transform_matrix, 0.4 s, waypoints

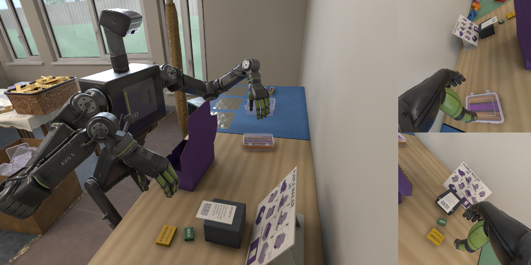R 398 -269 220, 0 0 -100, 91 42 0, 59, tips 15 10 124, 21 85 125, 4 84 125, -12 85 122, -27 87 109. L 431 381 193, -1 0 -100, -69 72 0, 83, tips 14 2 124, 21 -96 126, 4 -96 125, -12 -96 122, -27 -94 107. Base. Camera 806 -641 658, -50 73 -46, 84 53 -8
right matrix: -0.421 0.907 -0.002 0.398 0.907 0.421 -0.002 -0.269 -0.001 -0.002 -1.000 0.220; gripper: 0.059; thumb: 0.015 0.010 0.124; index: 0.021 0.085 0.125; middle: 0.004 0.084 0.125; ring: -0.012 0.085 0.122; little: -0.027 0.087 0.109
left matrix: -0.719 -0.695 -0.010 0.431 -0.695 0.719 -0.004 0.381 0.010 0.004 -1.000 0.193; gripper: 0.083; thumb: 0.014 0.002 0.124; index: 0.021 -0.096 0.126; middle: 0.004 -0.096 0.125; ring: -0.012 -0.096 0.122; little: -0.027 -0.094 0.107
base: 0.000 0.000 0.000

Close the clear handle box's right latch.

right gripper: 0.060
left matrix: -0.847 -0.532 -0.007 0.461 -0.532 0.847 -0.002 0.395 0.007 0.002 -1.000 0.166; gripper: 0.096; thumb: 0.015 0.010 0.124; index: 0.021 -0.103 0.125; middle: 0.004 -0.104 0.125; ring: -0.012 -0.104 0.122; little: -0.028 -0.103 0.103
